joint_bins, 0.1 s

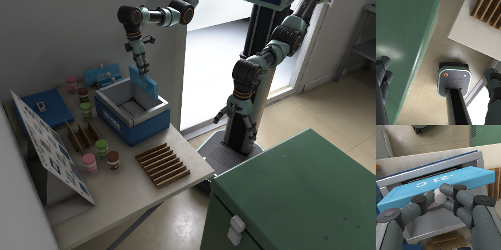R joints 40 6 67 14 -111 -65, 598 -248 1102, -7 16 -99, 42 90 12, 6, tips 0 -12 145, 12 10 147, -12 11 146. L joints 50 0 48 0 -98 90, 657 238 1086, 0 0 -100, 0 -100 0, 126, tips 0 75 145, 12 -74 147, -12 -74 147. Torso joints 942. Base. Camera 1440 533 1806, -64 -40 -66, -58 81 7

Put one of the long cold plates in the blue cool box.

128 128 128 128 128 128 0 128 128 128 128 128 128 128 128 128 128 128 128 128 128 128 255 128 128 128 128 128 128 128 128 128 128 128 128 128
